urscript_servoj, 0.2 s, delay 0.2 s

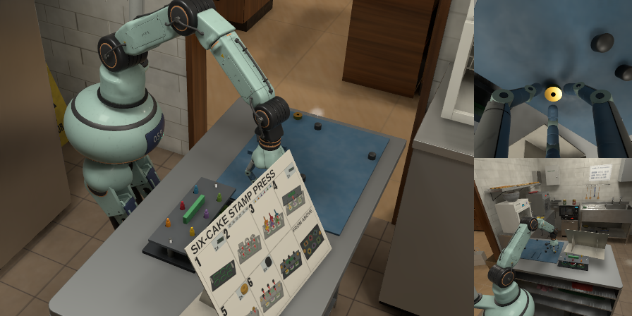R joints 24 43 79 3 52 -28, 535 -246 35, 0 0 -100, 100 4 0, 39, tips 0 -28 146, 24 14 146, -24 14 146. Torso joints 303. Base. Camera 859 -1611 1211, -23 76 -61, 95 30 2
servoj([0.4254, 0.7576, 1.3829, 0.0548, 0.9076, -0.4945])
rq_move(184)
set_thumb([0.000, -0.028, 0.146])
set_index([0.024, 0.014, 0.146])
set_middle([-0.024, 0.014, 0.146])
set_torso([0.303])
set_base([0.000, 0.000, 0.0000])

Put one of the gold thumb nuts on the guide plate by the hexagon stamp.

servoj([0.4247, 0.7738, 1.3876, 0.0558, 0.8859, -0.4955])
